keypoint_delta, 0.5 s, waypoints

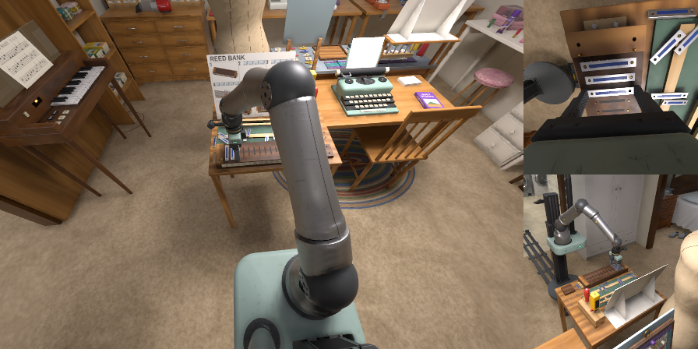R -109 634 572, 1 100 0, -10 0 100, 84. Camera 1452, 0 82 57, 100 0 0

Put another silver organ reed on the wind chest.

R500504501502500485499500515
